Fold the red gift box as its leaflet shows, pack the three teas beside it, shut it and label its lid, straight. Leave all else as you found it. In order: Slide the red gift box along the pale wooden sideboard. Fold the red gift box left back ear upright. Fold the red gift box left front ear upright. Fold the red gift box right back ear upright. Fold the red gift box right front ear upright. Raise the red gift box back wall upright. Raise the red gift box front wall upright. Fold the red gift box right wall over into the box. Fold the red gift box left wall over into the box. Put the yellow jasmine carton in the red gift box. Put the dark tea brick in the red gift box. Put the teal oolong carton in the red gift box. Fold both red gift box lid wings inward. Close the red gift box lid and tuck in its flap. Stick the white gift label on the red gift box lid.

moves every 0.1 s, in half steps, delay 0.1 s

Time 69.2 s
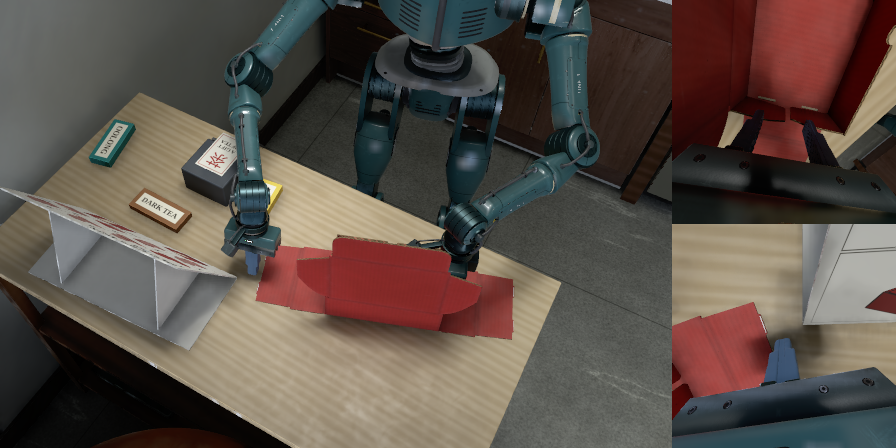C555 R460829446494598479403500526000e457764531 L563814431499600499516501599055e622760478

hold
hold
R507508493501498498500
R512506489501496498500
R517504487
R519502488
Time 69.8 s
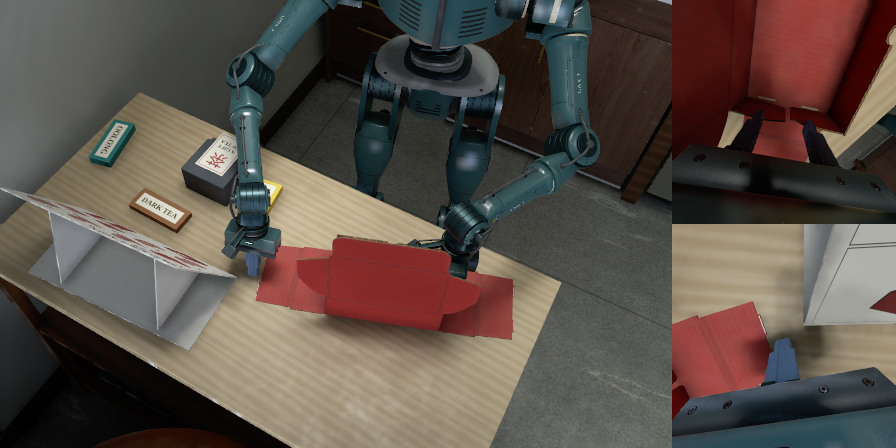C555 R461829446495598480403500524000e458764530 L563814431499600499516501599055e622760478

R512496493
R505488496500498496500
R508476495497496486500
R512468493494496480500
R521464492494496472500
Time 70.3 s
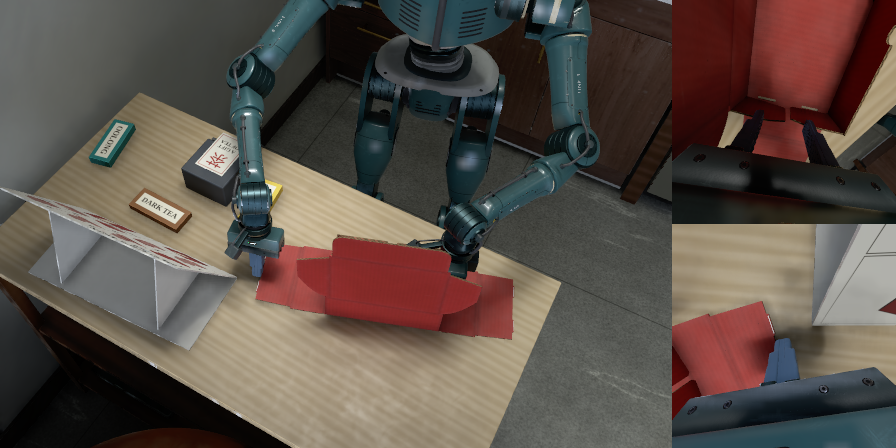C555 R463826445499598479403504523000e457764530 L563814431499600499516501599055e622760478

R531462492493494470500
R547466497493492467500e487498513
R564476503492492469500
R582490512494494472500
R589504521497496479500
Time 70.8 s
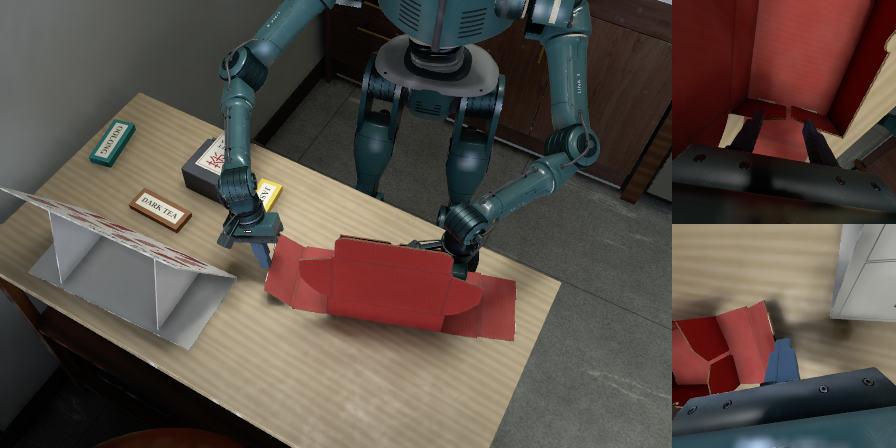C555 R470817445523594473406528517000e454763534 L563814430499600499516501599055e622760478

R559524526498498492500
R525542528501500506500
R506552525506502520500
R496562526511506531500
R497566524514506537500
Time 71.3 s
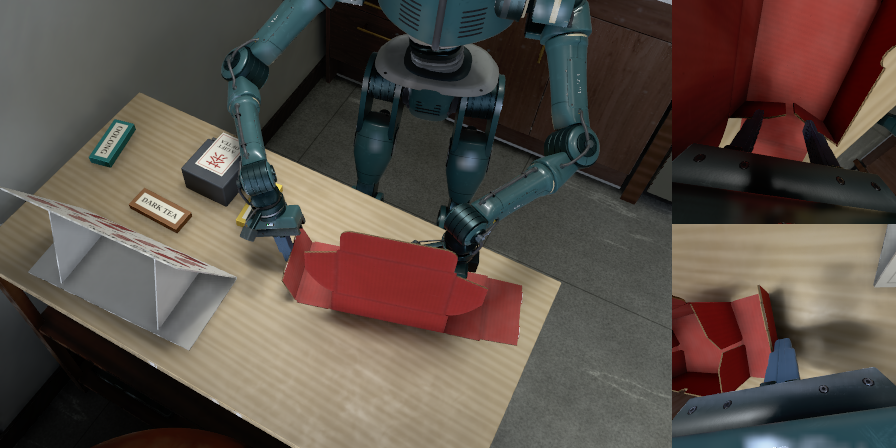C555 R480822451522594473405527517000e455768539 L564814431499600499516501599056e622760478

R492534505507508538500
R500512500507506530500
R506502499504504519500
R508494498
R504484498501500498500
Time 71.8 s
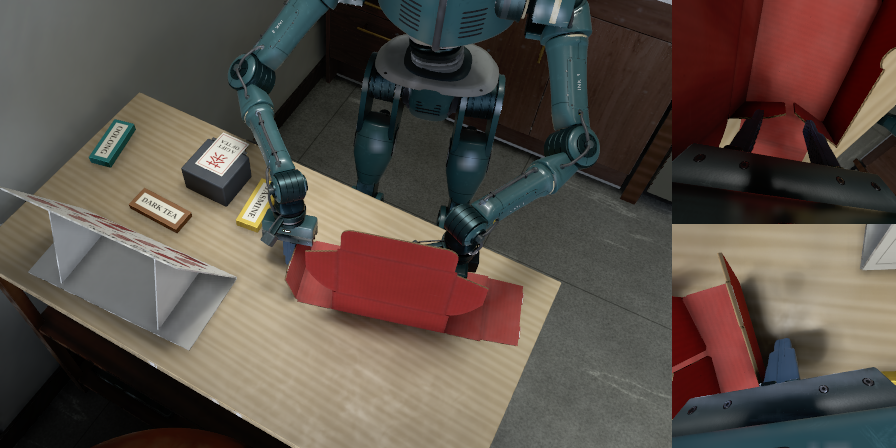C555 R481829454498598479403503523000e458769535 L564814431500600499516501599056e622760478

R502472497499498490500
R508464495497498486500
R520458494495496482500
R533458493496496481500
R545462488496496483500
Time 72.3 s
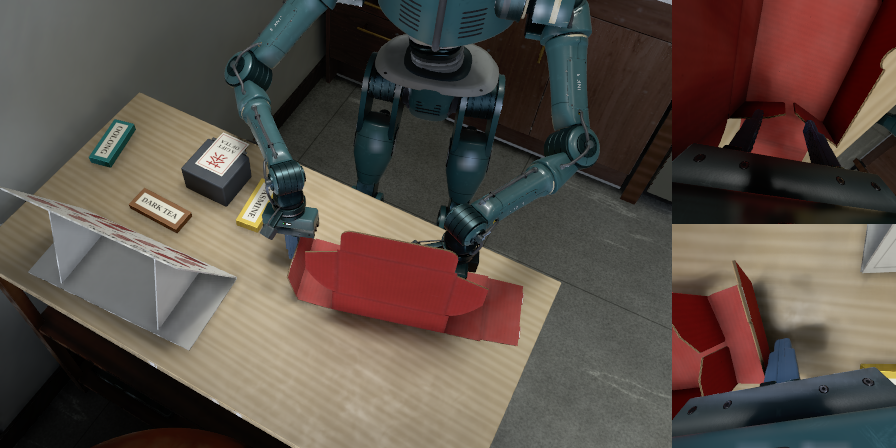C555 R484820453509597476403514521000e455767537 L564814431500600499516501599057e622760478

R556470486497496486500e509496487
R562480488499498487500
R559492490498498489513
R518506497498498489500
R466518505499496490526
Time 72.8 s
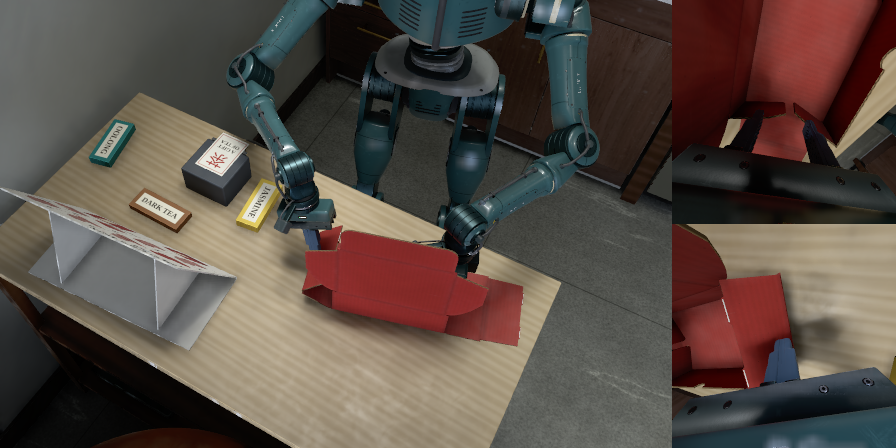C555 R496813451519595474405524518001e458767534 L564814431500600500516501599056e622760478

R432534506502496489500
R425540502502494489522
R420516492502494489500
R423482484503492488520
R446450470502492485500
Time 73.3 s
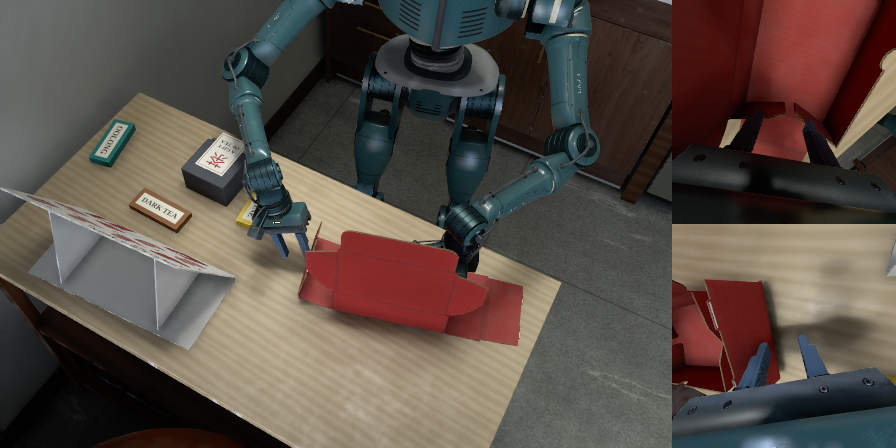C555 R480817451530592476407534513046e453765538 L563814431499600499516501599056e622760478

R476436463502492482500
R497454472500494488500
hold
R499502497
hold
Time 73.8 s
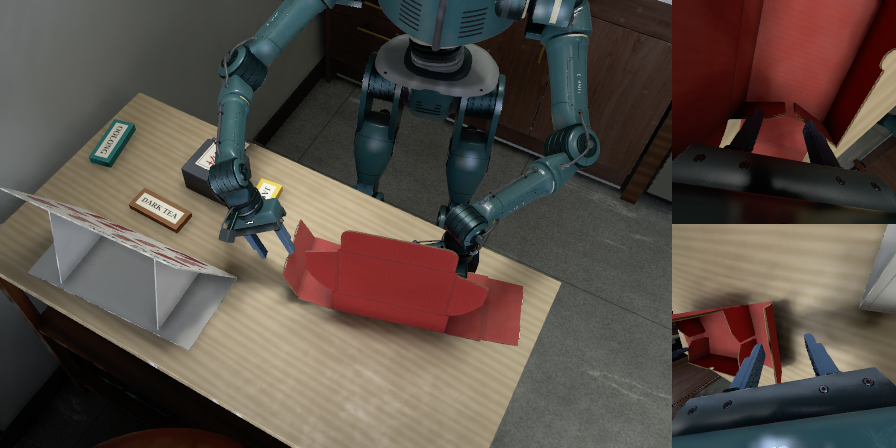C555 R475807446540589478410542509056e454761532 L563814431499600499516501599056e622760478

R498504503500502500491
R494508525501510506500 L506522502503502499500
R493518545501518513483 L513522499503504499500
R510546547500520522500 L518522497501506498500
R532574539501516524492 L524522496502506497500
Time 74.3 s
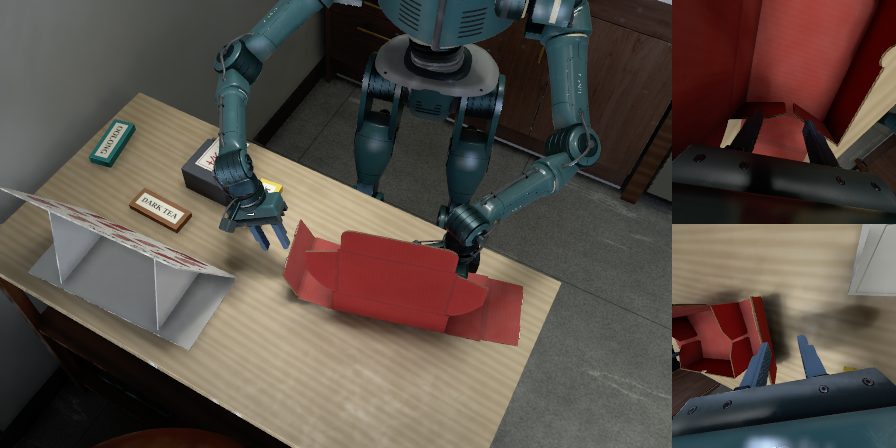C555 R475811453530592475408535518034e450763541 L564814430499600499519501598055e623760478

R542584527501512524500 L525522497502506497500
R539578517502510523500 L525524497502504497500
R525548509 L525528497
R511518502501502506500 L524532499
L520532498504500498500
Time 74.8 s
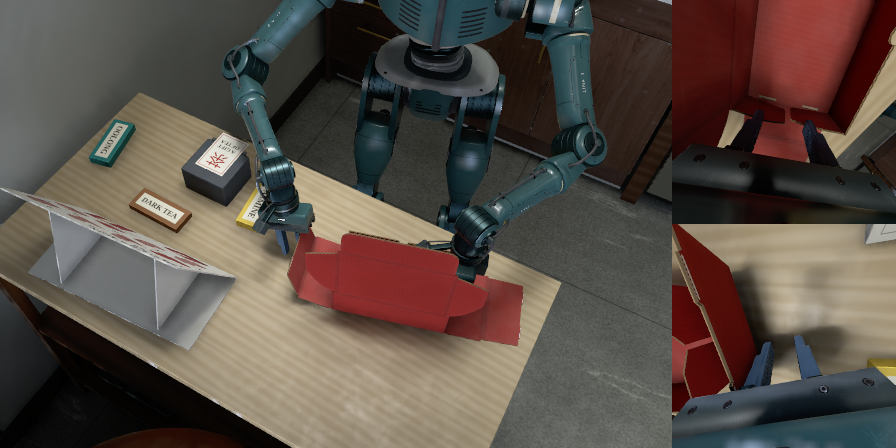C555 R482826458514596474405521525030e453769543 L569814429499600499522501597055e626760478

hold
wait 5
R502502497
hold
hold
hold
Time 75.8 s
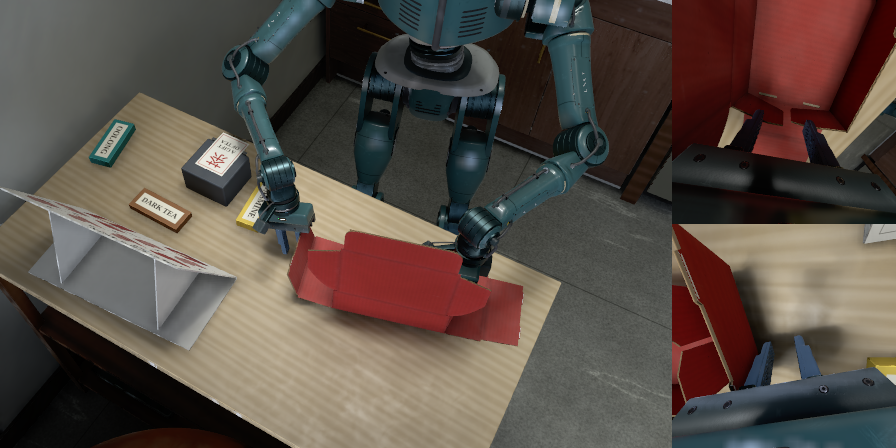C555 R483826458514596474405520525030e453769543 L569814429499600499523501597056e626760478

R511502498500502500500
R521500501500504500500e499500497
R522492500
R519480496500502500500
R524468492
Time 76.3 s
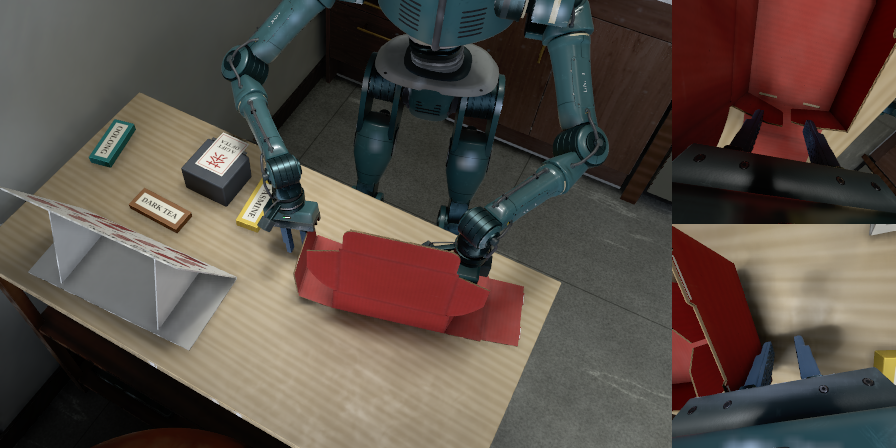C555 R486823458513596474406521527030e453769543 L569814429499600499523501597056e626760478

R534462488
R548464483
R562470480500498496500
R567482481498498492500
R558492483496498491500
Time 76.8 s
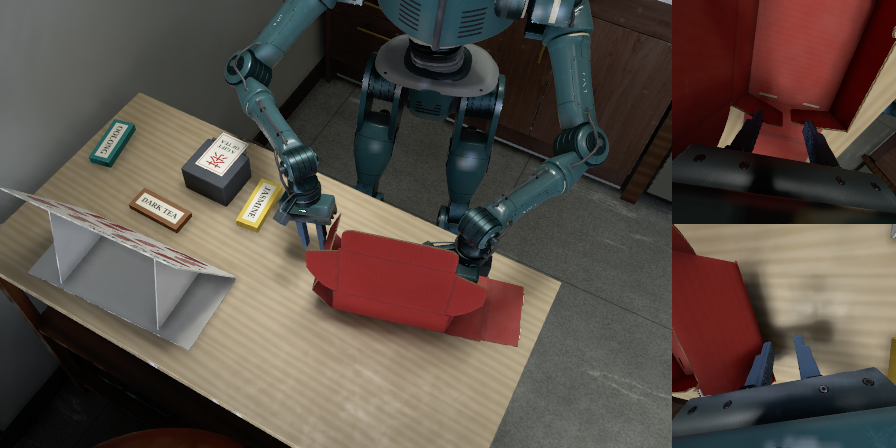C555 R496815456515595474406522527029e456769538 L569814429499600499523501597055e626760478

R521504492496498491500
R478514500498498492507
R446528506499496490500
R434532503500494488509
R428512497502492489500
